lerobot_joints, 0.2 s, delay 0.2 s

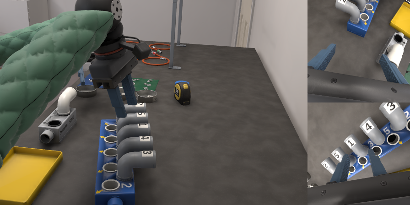R joints 66 82 -45 102 -100 100 -92, 684 -689 154, 24 -12 -96, -93 -32 -19, 40. L joints 78 -18 -49 45 92 -89 118, 825 -441 118, -38 -64 -67, -86 51 0, 96. Torso joints 452. Camera 190 -1194 461, 70 60 -39, 66 -75 4
{"right_j1.pos": 65.8, "right_j2.pos": 82.1, "right_j3.pos": -44.9, "right_j4.pos": 102.4, "right_j5.pos": -100.4, "right_j6.pos": 99.7, "right_j7.pos": -91.9, "right_grip.pos": 37, "left_j1.pos": 77.8, "left_j2.pos": -17.8, "left_j3.pos": -49.0, "left_j4.pos": 45.1, "left_j5.pos": 92.2, "left_j6.pos": -89.1, "left_j7.pos": 117.6, "left_grip.pos": 87, "t1.pos": 451.5}

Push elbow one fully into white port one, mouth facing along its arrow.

{"right_j1.pos": 67.6, "right_j2.pos": 78.3, "right_j3.pos": -47.7, "right_j4.pos": 98.9, "right_j5.pos": -101.2, "right_j6.pos": 104.8, "right_j7.pos": -120.3, "right_grip.pos": 37, "left_j1.pos": 77.8, "left_j2.pos": -17.8, "left_j3.pos": -49.0, "left_j4.pos": 45.2, "left_j5.pos": 92.2, "left_j6.pos": -89.1, "left_j7.pos": 117.6, "left_grip.pos": 87, "t1.pos": 451.2}
